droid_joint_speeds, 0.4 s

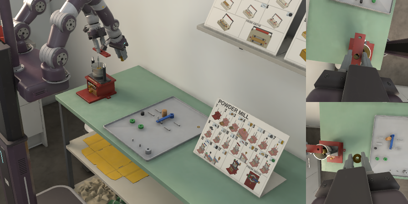R joints -11 27 11 109 5 13 -9, 506 -95 1159, 34 9 -94, 26 -97 0, 26. L joints 3 46 6 91 35 44 -120, 514 125 1111, 0 -41 -91, -100 -1 1, 32. Torso joints 908. Base. Camera -807 -1987 2276, 53 66 -52, 78 -63 0

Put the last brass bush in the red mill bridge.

[0.00, 0.00, 0.00, 0.00, 0.00, 0.00, 0.00, 0.83, 0.00, -0.04, 0.03, 0.07, 0.03, -0.05, -0.05, 1.00, 0.000, 0.000, 0.000, 0.000]
